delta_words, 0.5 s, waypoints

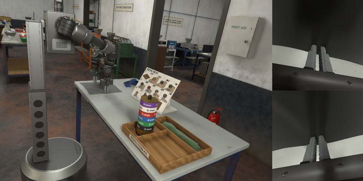R -205 641 1665, 0 100 0, 86 0 50, 8. L -358 641 1927, 0 100 0, -87 0 -50, 8. Base. Camera 654, 4 34 94, 99 -12 0

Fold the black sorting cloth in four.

R down 4 cw 1 close 5 L down 4 tipaway 0 close 3 B500500499
